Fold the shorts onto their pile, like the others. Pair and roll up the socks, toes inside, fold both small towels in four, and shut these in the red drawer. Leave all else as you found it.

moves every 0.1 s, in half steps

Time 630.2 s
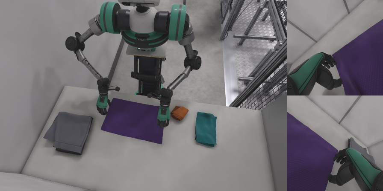C560 R415761372500600500475500403050t515514624i521579625m504579625r487580622l473582609e371684459 L510759347500600499520501598050t515485625i521421625m504421625r488420621l472418610e570720437

R498546500 L503546493500508500500
R500542502 L502544498
R500536500 L502536500
R500528500 L500528502
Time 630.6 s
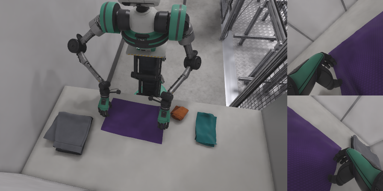C560 R415769372500600500475500403050t515514624i521579625m504579625r487580622l473582609e373688458 L511768346500600499523501597050t515485625i521421625m504421625r488420621l472418610e570720437

R500520500 L500520500
R500510500
hold
L500500500
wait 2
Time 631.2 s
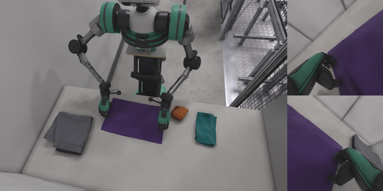C560 R415771372500600500475500403050t515514624i521579625m504579625r487580622l473582609e373689458 L511770346500600499523501597050t515485625i521421625m504421625r488420621l472418610e569721438

hold
R500500500 L500500500
R500504500 L500504500
R500506500 L500508502
R500508502 L500508502
R502508502 L500508500
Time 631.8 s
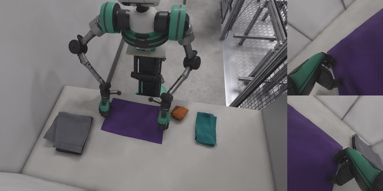C560 R415772372500600500475500403050t515514624i521579625m504579625r487580622l473582609e374690458 L511771346500600499523501597050t515485625i521421625m504421625r488420621l472418610e569721438

R502508500 L500508500
R500508500 L500508500
R498510500 L500510500
hold
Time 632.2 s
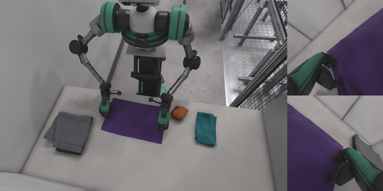C560 R415773372500600500475500403050t515514624i521579625m504579625r487580622l473582609e374690458 L511772346500600499523501597050t515486624i521421625m504421625r488420621l472418610e569721438

R500508502502500500500m500501501
Rt500501500
Lm501499501
hold
hold
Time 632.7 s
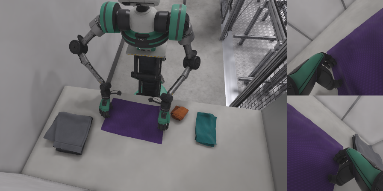C560 R415773372500600500475500403050t515514624i521579625m504579625r487580622l473582609e374691458 L511772346500600499523501597051t515487624i521421625m504421625r488420621l472418610e568721438

R498508500m500501501 Lt501498500
Ri501500500
R498508500500500500500 L500508502
Rm500502501 Lm500499501
hold
Ri499500500m500502501 L500510500
Lm499499500
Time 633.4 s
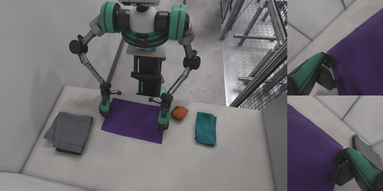C560 R415773372500600499475499403050t515514624i521579625m504579625r487580622l473582609e374691458 L511772346500600498523502597050t515486624i521421625m504421625r488420621l472418610e569721438

Rt500501501
hold
Lt501498500
L500510500500500500500
Rm501502501 Lm500498501
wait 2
Rm500502501 L500508500502500500500
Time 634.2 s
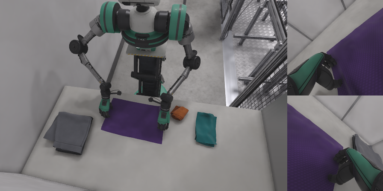C560 R415773372500600499475499403050t515515625i521579625m505579625r487580622l473582609e374690458 L511772346500600498523502597050t515486624i521421625m504421625r488420621l472418610e569721438

Rt500500499 Lt501497500
R498508500 L500510500
hold
hold
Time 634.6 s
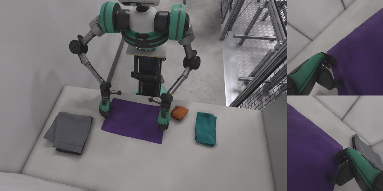C560 R415773372500600499475499403050t515514624i521579625m504579625r487580622l473582609e374691458 L511772346500600498523502597049t515485624i521421625m504421625r488420621l472418610e568721438

Lt501499500
Rm499502501 Lm501498501
hold
R498508500
hold
Rm500503501
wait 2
Rt501500501 Lt500499500
Lt500499500
R498510500 Lt501500500m500498500
R498510500500500500500 Lt501500500
R498508500 Lt500501500m499498500
Rm500502500
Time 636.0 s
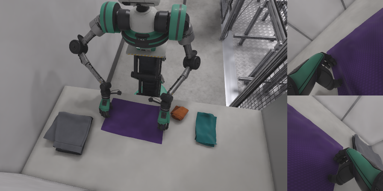C560 R415773372500600499475499403050t515515625i521579625m504580626r487580622l473582609e374691458 L510772346500600499523501597050t515485624i521421625m504420625r488420621l472418610e568721438

R498508500
Lm500499501
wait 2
Rt500505500i500495500m500495500r501495500l500494500 Lt500495500i500504500m500504500r500505500l500503500
hold
Ri500495500m500495500r500494500l500495500 Li500504500m500505500r500505500
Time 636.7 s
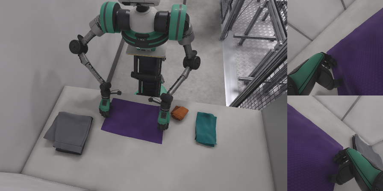C560 R415773372500600499475499403046t515516625i521575625m504577625r488576622l472577609e374690458 L510772346500600499523501597046t515484624i521424625m504423625r488424621l472420610e568721438

Rt500505500i500495500m500495500r500494500l500495500 Lt500495500i500504500m500504500r500505500l500503500
Rt500505499i500495500m500495500r500494500l500495500 Li500504500m500504500
Rt500505499i500495500m500495500r500494500l500495500 Li501504500m500504500r500504500l500503500
Rt501506500i500495500m500495500r500494500l500495500 Lt501496500i501504500m500504500r500504500l500503500
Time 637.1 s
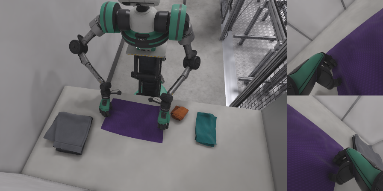C560 R415773372500600499475499403036t515519624i521570625m504572625r488569622l472571609e374690458 L510772346500600499523501597039t514482624i521428625m504428625r488429621l472423610e568721438

R498506500i500495500m500495500r500494500l500495500 Lt501495500i500504500m500504500r500504500l500503500
Rt500505500i500495500m500495500r500494500l500495500 Li500504500m500504500r500504500l500503500
Rt500506500i500495500m500495500r500494500l500495500 Lt501495500i500504500m500504500r500504500l500504500
R498508498t500506500i500495500m500495500r500494500l500495500 Lt501495500i500504500m500504500r500504500
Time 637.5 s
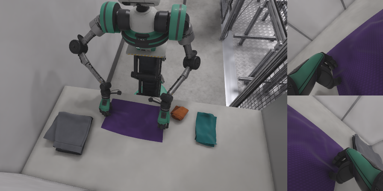C560 R416773372500600499475499403027t515523625i521563625m504566625r488562622l472565609e374690458 L510772346500600499523501597032t514480624i521433625m504432625r488434621l472427610e568721438

Rt500506500i500495500m500495500r500494499l500495500 Lt501495500i500504500m500504500r500504500l500504500
Rt500507500i500495500m500495500r500494499l500495500 Lt500495500i500504500m500504500r500504500l500505500
Rt501507500i500495500m500495500r500494500l500495500 Lt500494500i500504500m500504500r500504500l500506500
Rt501507500i500495500m500495500l500495500 Li500504500m500504500r500504500l500506499
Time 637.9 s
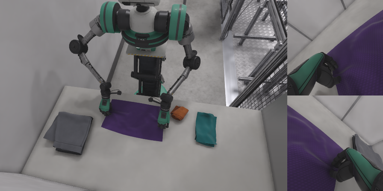C560 R416773372500600499475499403015t514528625i521558626m504560625r488554622l472559609e374690458 L510772346500600499523501597024t514476625i521437625m504437625r488439621l472433610e568721438

Rt501508500i500494500m500495500r500495500l500495500 Lt501494500i500504500m500504500r500504500l501506499
Rt500508500i500494500m500495500r500494500l501495500 Lt501494500i500504500m500504500r500504500l501506500
Rt500508499i500493499m500495500l501495500 Lt501494500i500504500m500504500r500504500
R498508498t500503499i500493498m500495500l500495500 Lt500494500i500505500m500504500r500504500l500504500
